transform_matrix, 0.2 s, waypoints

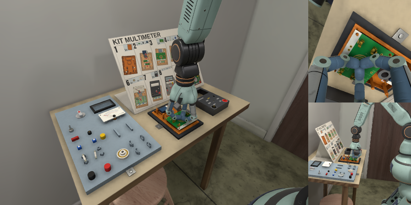R 398 -62 10, -1 -1 -100, 99 17 -1, 2, tips 0 -8 132, 8 4 132, -8 4 133. Camera 33 255 399, 73 -40 -55, -49 -87 -1
matrix: -0.166 0.986 -0.010 0.398 0.986 0.166 -0.013 -0.062 -0.011 -0.012 -1.000 0.010; gripper: 0.002; thumb: 0.000 -0.008 0.132; index: 0.008 0.004 0.132; middle: -0.008 0.004 0.133

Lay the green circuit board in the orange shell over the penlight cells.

gripper: 0.010; thumb: 0.000 -0.013 0.132; index: 0.012 0.007 0.132; middle: -0.012 0.006 0.133
